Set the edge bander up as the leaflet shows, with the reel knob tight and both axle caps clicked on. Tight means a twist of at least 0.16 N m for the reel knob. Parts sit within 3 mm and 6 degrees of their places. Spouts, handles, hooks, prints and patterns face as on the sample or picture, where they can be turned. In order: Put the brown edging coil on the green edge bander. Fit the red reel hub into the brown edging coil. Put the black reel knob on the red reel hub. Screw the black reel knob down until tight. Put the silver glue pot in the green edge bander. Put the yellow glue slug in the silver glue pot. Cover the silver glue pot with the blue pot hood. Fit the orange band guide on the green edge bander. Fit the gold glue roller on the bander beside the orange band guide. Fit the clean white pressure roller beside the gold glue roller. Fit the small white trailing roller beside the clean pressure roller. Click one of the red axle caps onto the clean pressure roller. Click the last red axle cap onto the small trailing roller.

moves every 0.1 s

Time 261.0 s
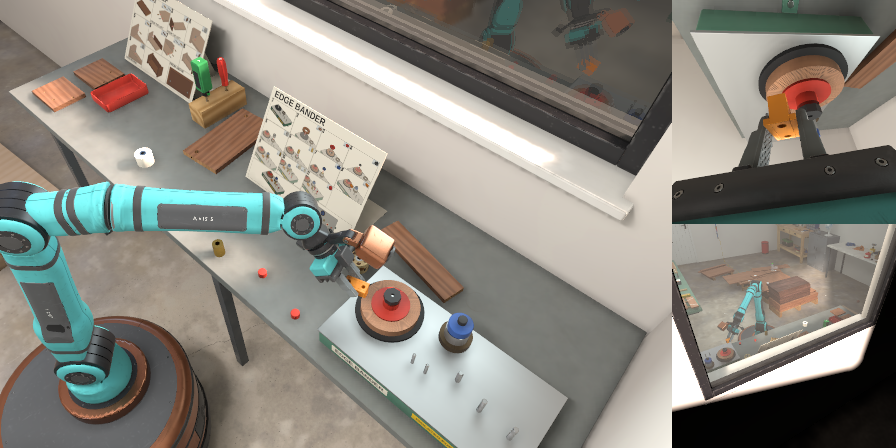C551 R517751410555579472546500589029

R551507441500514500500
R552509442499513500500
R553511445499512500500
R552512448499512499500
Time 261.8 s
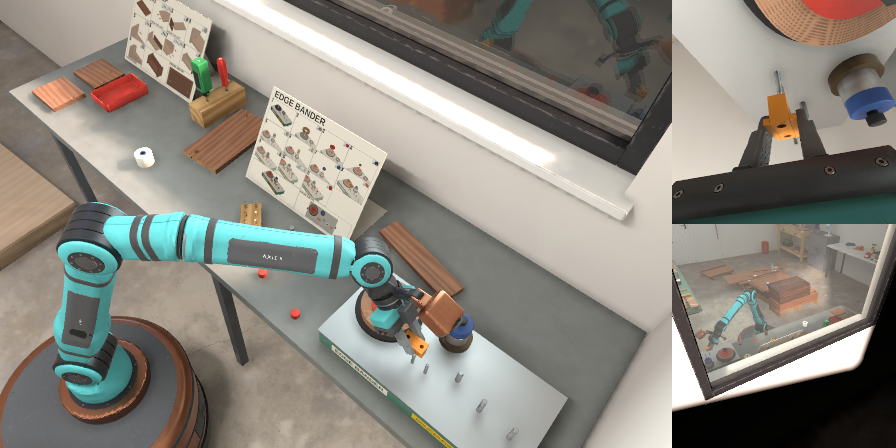C551 R548758378546579460566500575029

R514506487
R506503494499501500500
hold
hold
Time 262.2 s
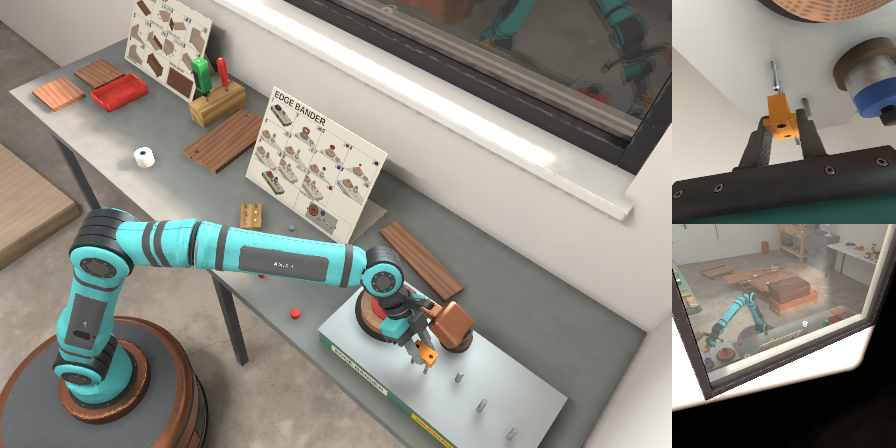C551 R552760375545579459567500574029

R499498500
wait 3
R498498500
R498497500
hold
R498497500
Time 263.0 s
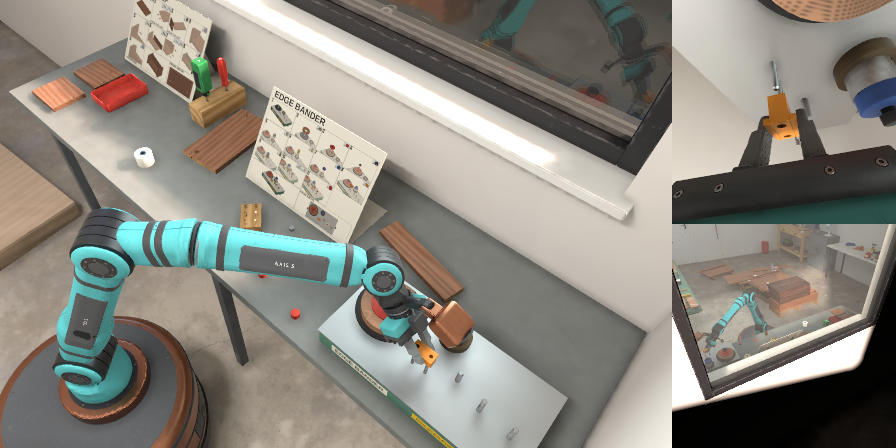C551 R552760375545579458567500574029

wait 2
R498499500
R498501500
R498503500501500499500
R499505500
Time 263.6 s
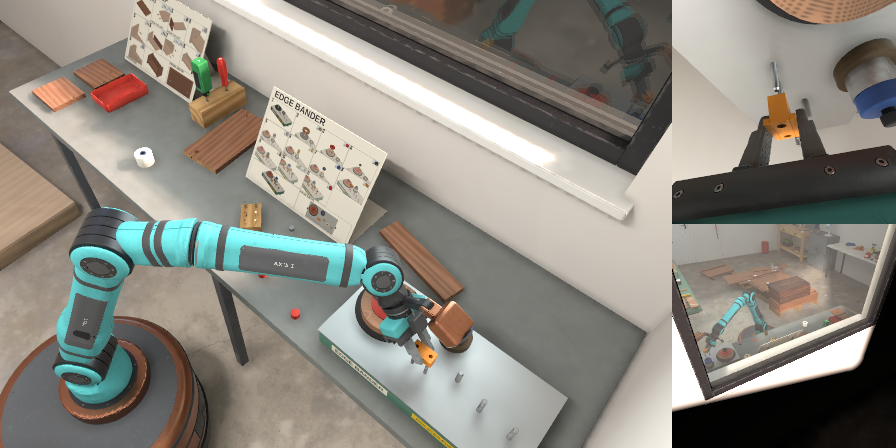C551 R551760375545579459567500574029

R499505499
R499506499500500500500
R498506500
R498506500
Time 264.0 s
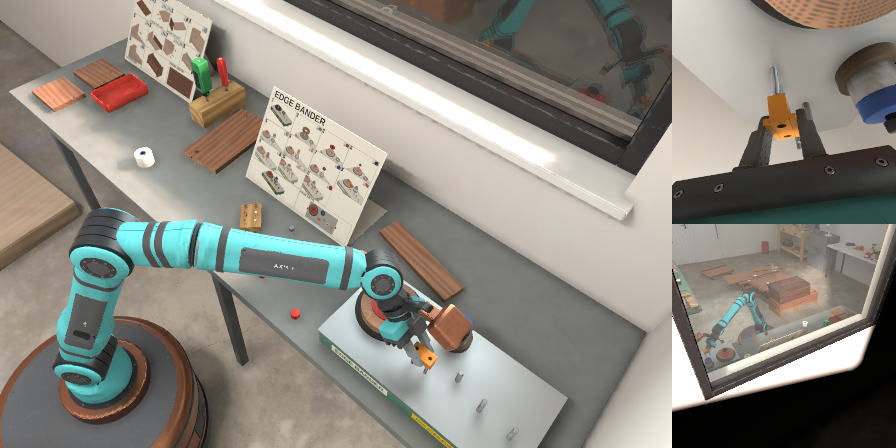C551 R551763375546579459567500574029

R498506500
R499506500
R499506500
R499506500
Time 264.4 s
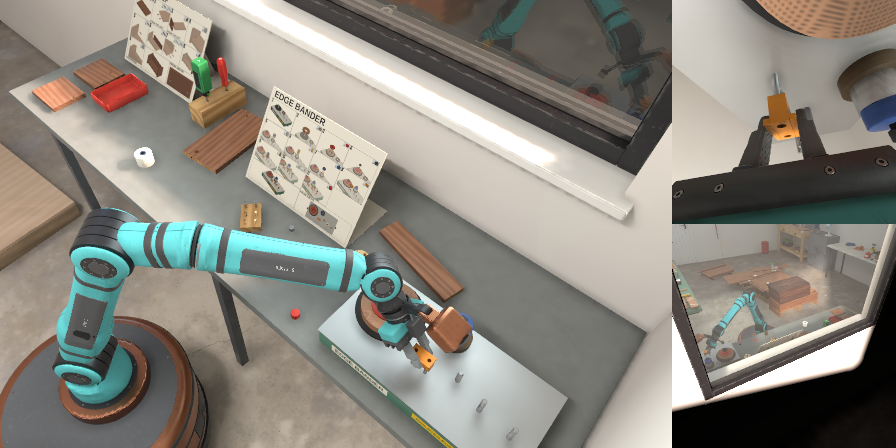C551 R551765375546579459567500574029

R499506500
R498506500
R498506500
R498506500
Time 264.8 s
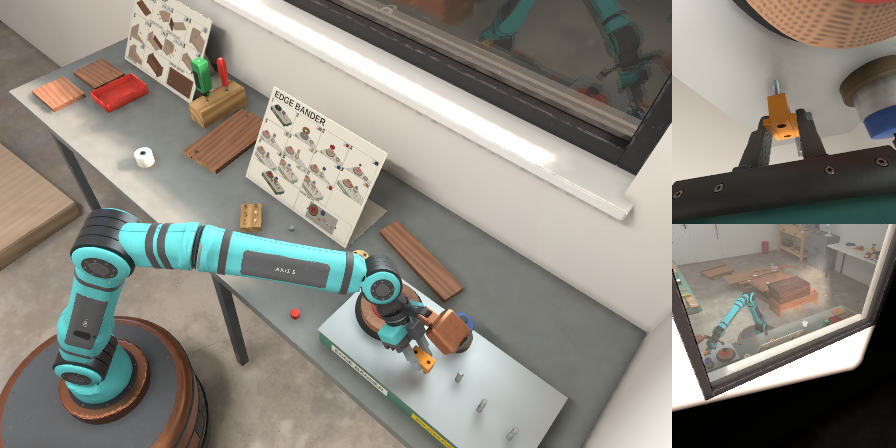C551 R551768375546579459567500574029

R499506500
R499506500
R499506500
R499506500
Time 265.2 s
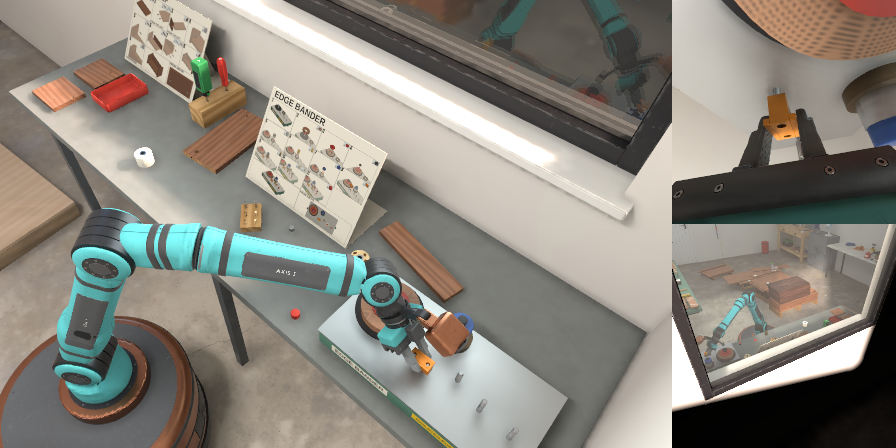C551 R551770375546579459567500574029

R499506500
R499506500
R499506500
R498506500
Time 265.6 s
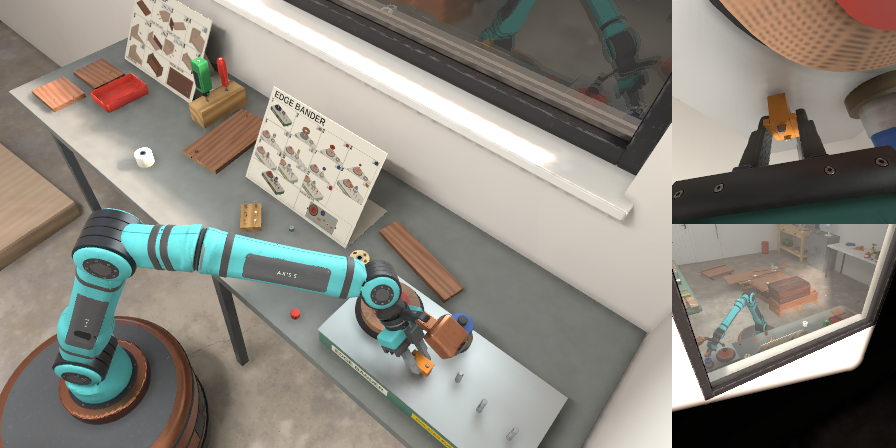C551 R551772375545579459567500574029

R498505500
hold
R499498500
hold
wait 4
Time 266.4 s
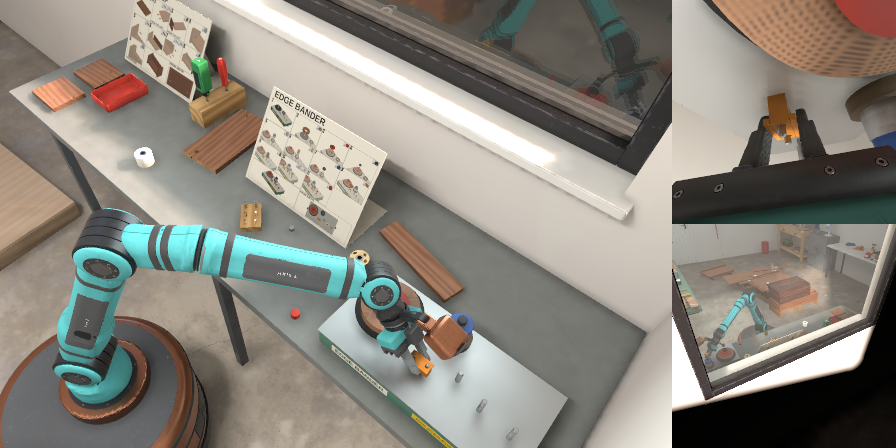C551 R551773375545579459567500574029

R499498499500500500514
hold
hold
hold
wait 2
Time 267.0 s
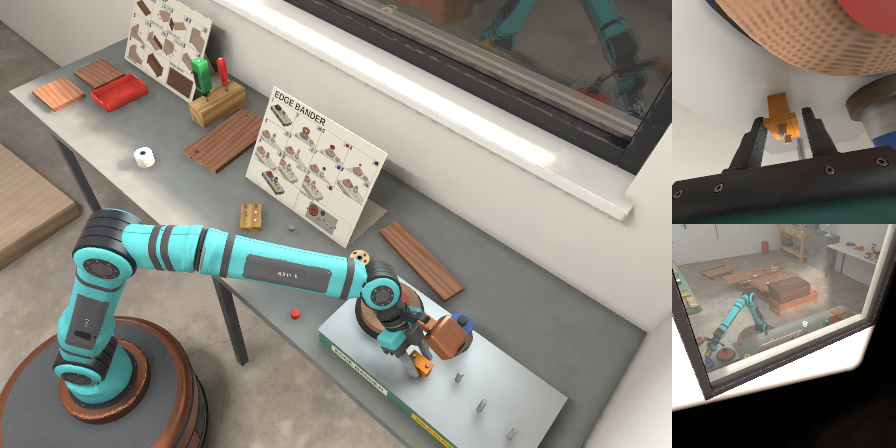C551 R551773375545579459567500574043

R496486503
R491475506
R476465514500498500500
R461464522500495500500
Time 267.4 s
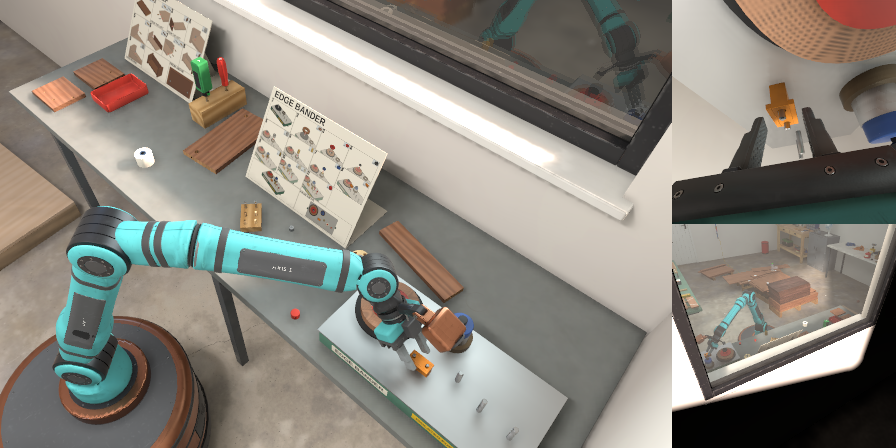C551 R548766378546579459567500575043

R447469530500492500500
R439475535500490500500
R435483539500489500500
R434488541501488500511
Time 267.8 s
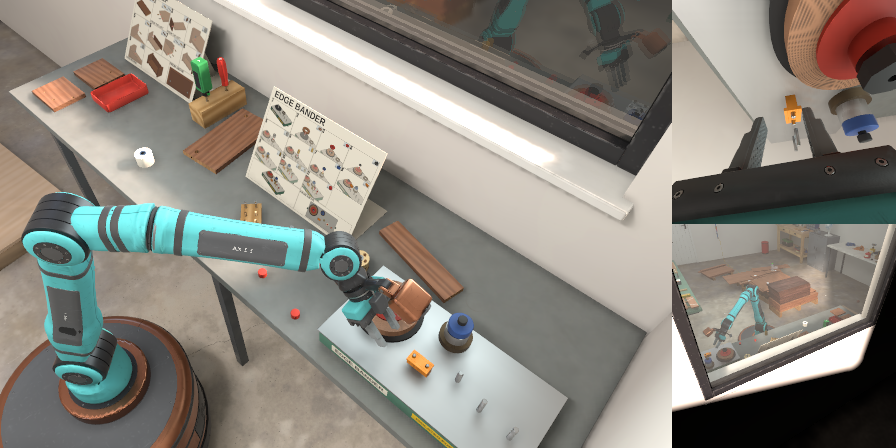C551 R530759389550579464559500581044

R433493543501487501500
R434497544501485501500
R434501545501484501500
R434503545501483501500
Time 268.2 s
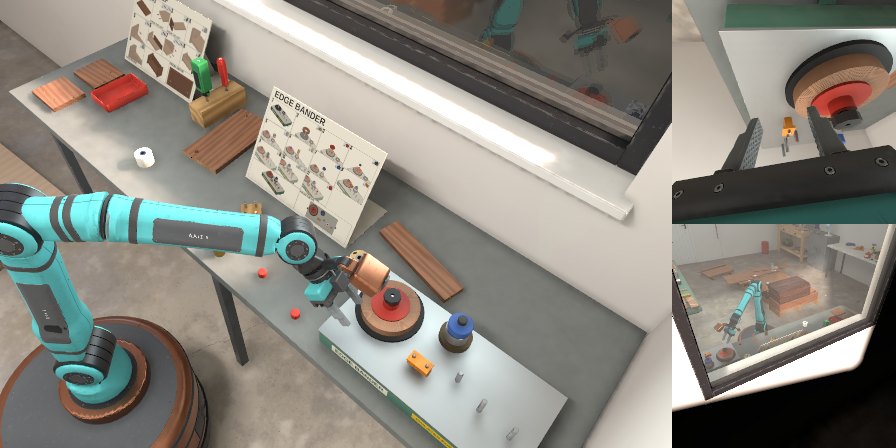C551 R513758401554579471547500588054

R434505546501482501500
R434507546500482500500
R434508546500481500500
R434509545501481500500
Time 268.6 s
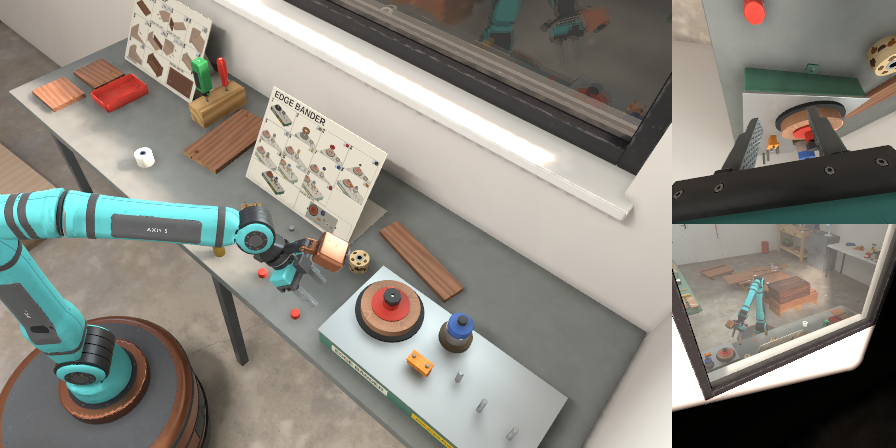C551 R493761415558579482529501596054

R434508545501480501500
R434508545501479500500
R434509545501479500500
R433509545501478500500
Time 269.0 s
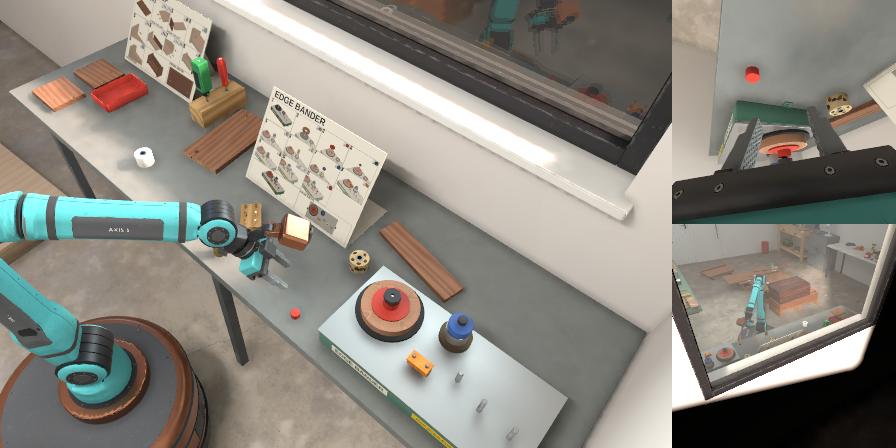C551 R470764431561579496505500600054

R433509545501478500500
R432508545500478500500
R432508544500478500500
R431508544501477500500
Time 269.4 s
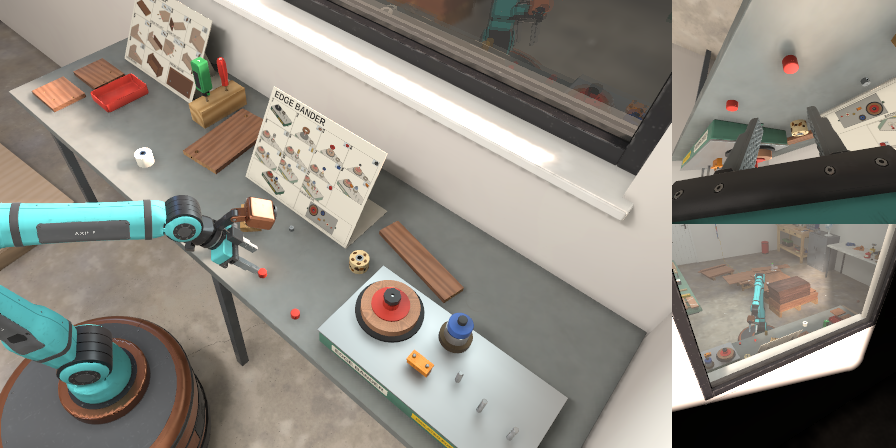C551 R452767444561579508485501599054

R432508543501477501500
R433507542501477501500
R439506539501479501500
R446506534501481500500
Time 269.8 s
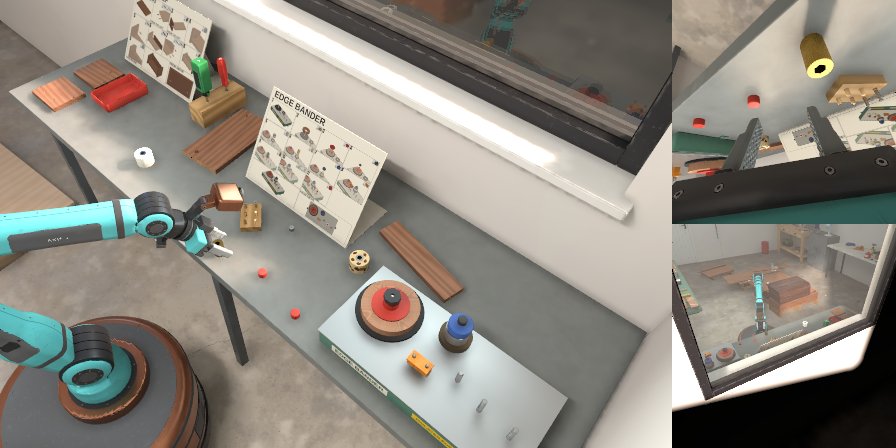C551 R430769458557579524460501592054

R457506527501485500500
R468505521501489500500
R480503513501493501500
R490501507
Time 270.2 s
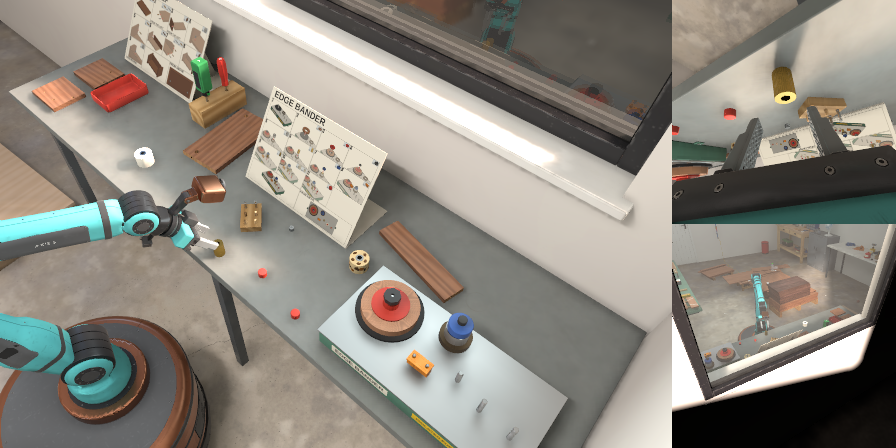C551 R420771465553579531449501586054

hold
hold
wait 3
R501500499
hold
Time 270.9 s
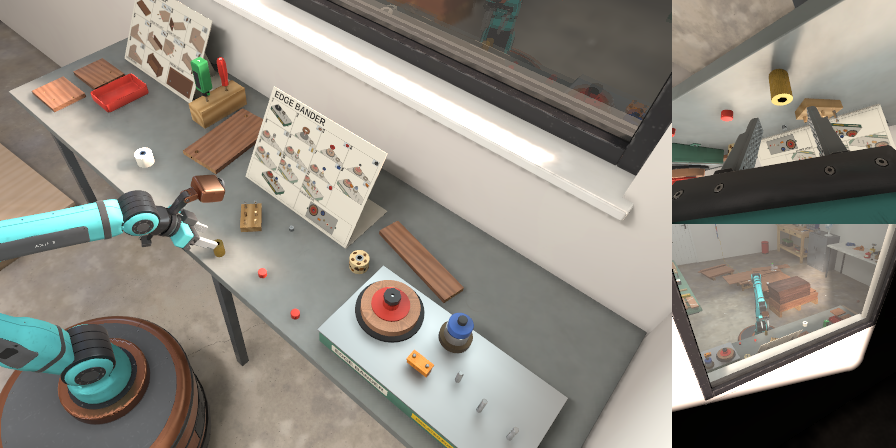C551 R419771465553579532448500586054

hold
hold
hold
R503510502500501500500
R506521504499503500500
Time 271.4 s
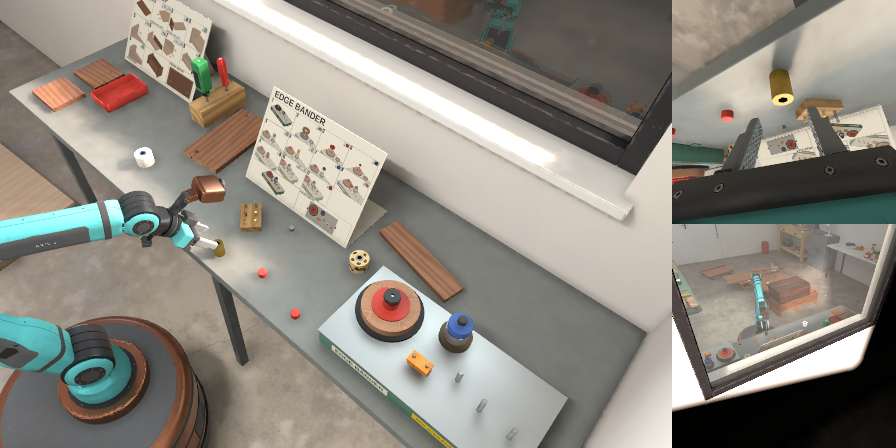C551 R420772465553579532448500586054

R509533506
R510537506499503500500
R509534506
R508528504
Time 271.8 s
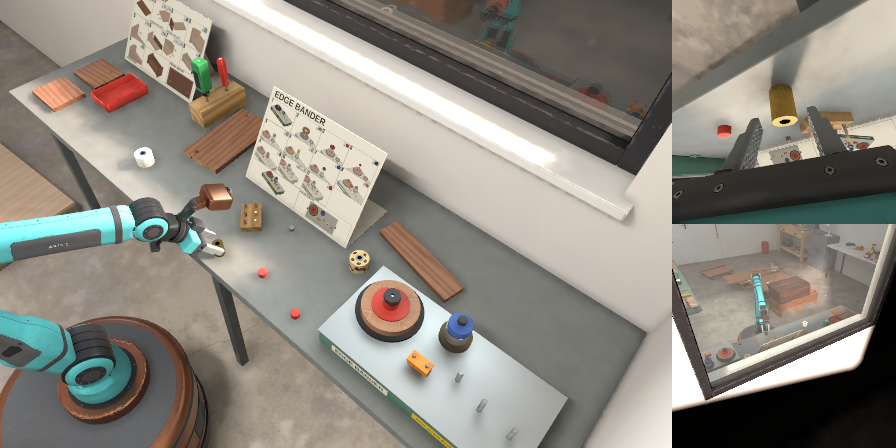C551 R423782467554579529451501587054

R505518502
hold
R500503500
R499500500500500500460
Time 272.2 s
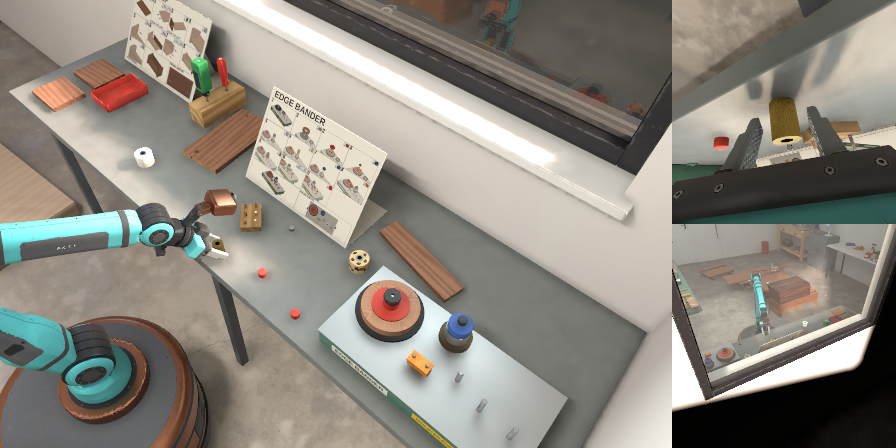C551 R424787468554579529451501587054

R499500500500500500460
R499499499500500500460
R500499499501500500473
hold
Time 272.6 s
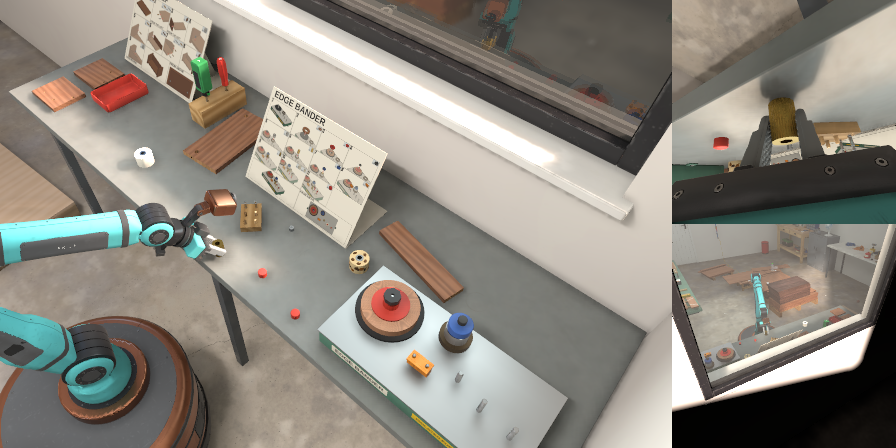C551 R424787468554579529451501587027

hold
R500499500500500500500
hold
hold
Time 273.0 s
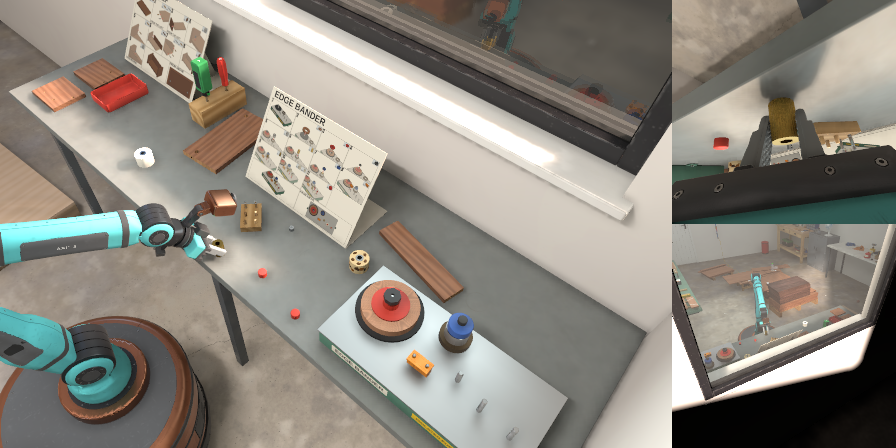C551 R424787468554579530451500587027

hold
R503490497500501500500
R509481492500503500500
R525476482500507500500
